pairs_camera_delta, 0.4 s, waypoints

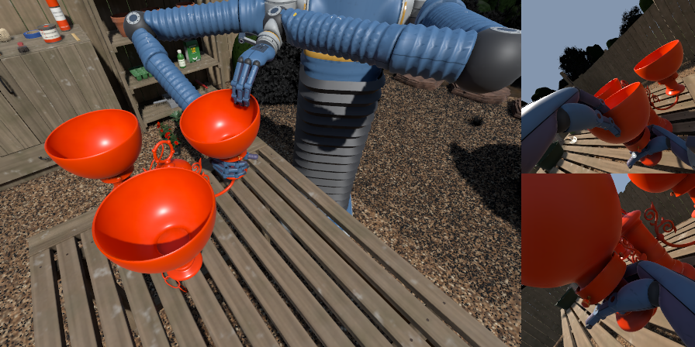R -43 -30 735, 83 38 -41, -56 60 -58, 26, tips 15 6 145, 23 51 141, 6 43 138, -10 55 137. L -53 -196 692, -27 90 34, 31 -25 92, 0, tips 13 -37 143, 22 -49 143, 5 -50 142, -11 -60 138. Camera 651, -3 -71 -70

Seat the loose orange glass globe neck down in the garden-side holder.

R: position x=+1 y=+0 z=+2 rotation rx=-0.3 ry=+0.4 rz=-0.2 grip=-15 thumb thumb_x=-2 thumb_y=+14 thumb_z=+1 index index_x=-3 index_y=-15 index_z=-5 middle middle_x=+0 middle_y=+0 middle_z=+0 ring ring_x=+0 ring_y=-3 ring_z=-1 | L: position x=+5 y=+2 z=+6 rotation rx=-2.9 ry=-0.4 rz=+1.9 thumb thumb_x=+8 thumb_y=-46 thumb_z=-13 index index_x=-5 index_y=+26 index_z=-15 middle middle_x=+0 middle_y=+15 middle_z=-9 ring ring_x=+0 ring_y=+11 ring_z=-5
